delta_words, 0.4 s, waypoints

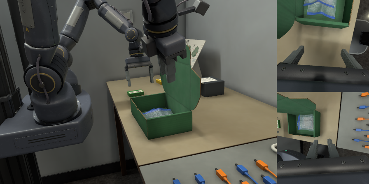R 63 116 520, 12 87 47, 34 41 -85, 25. L -9 256 997, 7 97 -23, -96 0 -27, 100. Base. Camera 1173, -2 29 96, 100 8 0

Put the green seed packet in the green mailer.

R right 0 tipaway 0 L left 28 down 47 away 152 tipnear 5 tipright 1 B500500500
